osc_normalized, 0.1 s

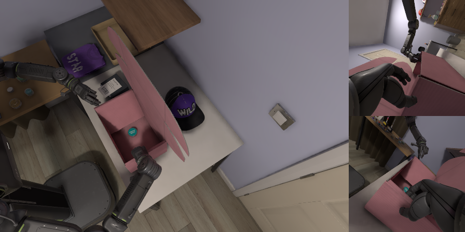R 523 -186 146, -1 7 -100, -3 100 7, 10, tips 12 27 104, 20 50 105, 5 49 106, -8 35 48, -18 35 44. L 480 162 182, 53 -48 -70, -1 82 -57, 34, tips 13 -16 105, 20 -63 105, 5 -63 105, -8 -34 56, -17 -33 50. Base. Camera 532 -481 1169, 22 35 -91, 85 -52 0

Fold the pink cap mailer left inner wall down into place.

[0.000, 0.000, 0.000, 0.000, 0.000, 0.000, 1.00, 0.000, 0.000, 0.000, 0.000, 0.000, 0.000, 0.002, -0.006, -0.006, 0.000, 0.000, 0.000, 0.000, 0.000, 0.000, -0.073, 0.010, 0.001, 0.065, -0.089, 0.056, 0.16, 0.000, 0.000, 0.000, 0.000, 0.000, 0.000, 0.000, 0.000, 0.000, 0.000, 0.000, 0.000, 0.000, 0.000, 0.000, 0.000, 0.000, 0.000]
